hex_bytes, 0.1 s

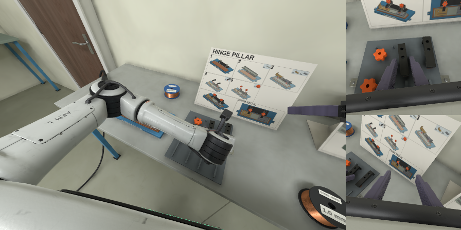R 422 263 259, -3 71 71, 100 -1 5, 68. L 169 434 295, 27 70 66, 93 -1 -38, 34. Base. Head 12 48. Camera 1328, 0 74 67, 100 0 0

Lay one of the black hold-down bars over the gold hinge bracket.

80080080080080080078A800800800800800800FF8800800800800800
